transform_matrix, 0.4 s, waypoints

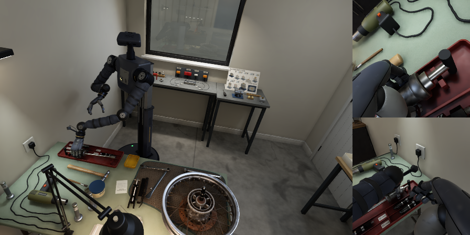R 394 16 272, 20 61 -76, 95 -31 1, 78, tips 15 0 124, 21 93 126, 4 93 125, -12 94 122, -28 95 107. L 629 110 29, -8 -7 -99, -83 -55 10, 27, tips 15 -24 124, 22 -68 125, 5 -65 124, -13 -70 122, -28 -72 109. Base. Camera 980 1347 1157, -64 -54 -54, -69 71 11
right matrix: 0.232 0.951 0.204 0.394 0.729 -0.308 0.612 0.016 0.645 0.007 -0.764 0.272; gripper: 0.078; thumb: 0.015 0.000 0.124; index: 0.021 0.093 0.126; middle: 0.004 0.093 0.125; ring: -0.012 0.094 0.122; little: -0.028 0.095 0.107
left matrix: 0.552 -0.830 -0.078 0.629 -0.834 -0.548 -0.067 0.110 0.013 0.103 -0.995 0.029; gripper: 0.027; thumb: 0.015 -0.024 0.124; index: 0.022 -0.068 0.125; middle: 0.005 -0.065 0.124; ring: -0.013 -0.070 0.122; little: -0.028 -0.072 0.109
base: 0.000 0.000 0.000

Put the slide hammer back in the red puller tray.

right matrix: 0.232 0.951 0.204 0.394 0.729 -0.309 0.611 0.016 0.644 0.007 -0.765 0.271; index: 0.021 0.093 0.125; middle: 0.004 0.093 0.124; ring: -0.013 0.094 0.121
left matrix: 0.552 -0.830 -0.082 0.627 -0.834 -0.549 -0.060 0.112 0.004 0.101 -0.995 0.029; gripper: 0.044; thumb: 0.015 -0.020 0.124; index: 0.020 -0.073 0.125; middle: 0.003 -0.084 0.125; ring: -0.013 -0.074 0.122; little: -0.027 -0.076 0.109
